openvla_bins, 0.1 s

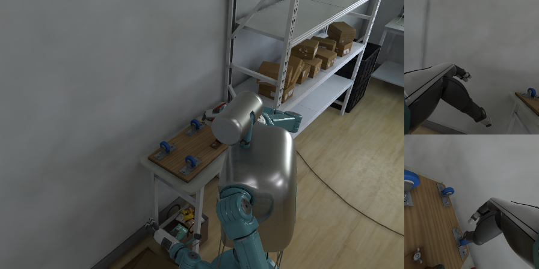R 33 -61 1878, -23 51 83, -95 -29 -8, 12, tips 15 27 124, 16 65 125, 6 44 75. L -156 374 1374, -12 -19 97, 91 37 18, 96, tips 15 12 123, 21 -106 124, 4 -106 125. Base. Camera 1316, 0 -78 -63

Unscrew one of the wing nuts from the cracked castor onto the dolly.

133 129 129 130 127 122 32 128 128 128 128 128 128 128 128 128 128 128 128 128 128 128 255 128 128 128 128 128 128 128 128 128 128 128 128
